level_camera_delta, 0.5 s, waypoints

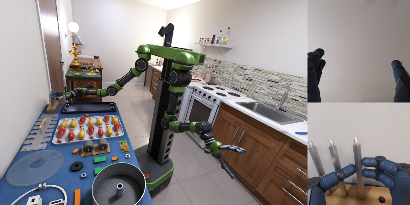R -809 542 1107, -82 0 -57, -57 0 82, 9, tips 0 -13 130, 12 13 131, -12 13 131. L 464 461 491, 47 -8 -88, 4 100 -7, 126, tips 0 75 145, 12 -74 147, -12 -74 147. Base. Camera 652, 6 39 92, 99 -15 0

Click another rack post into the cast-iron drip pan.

R500475500500500499491t500511492i500491495m500491494 L501500500 B500500500
